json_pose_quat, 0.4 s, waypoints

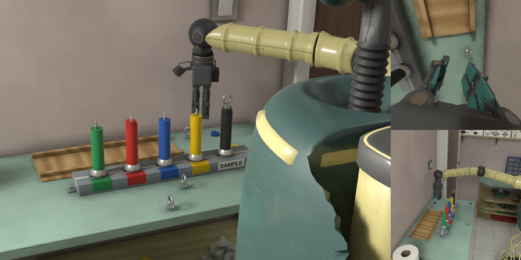R 934 -144 111, 4 0 -100, 91 -40 4, 40. Base. Camera -543 507 709, 85 -37 -38, -39 -92 2
{"arm": {"position": [0.934, -0.144, 0.111], "rotation": [0.011, 0.838, 0.546, 0.019], "gripper": 0.040}, "base": [0.000, 0.000, 0.000]}

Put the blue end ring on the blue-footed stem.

{"arm": {"position": [0.977, -0.217, 0.055], "rotation": [0.016, 0.864, 0.503, 0.027]}}
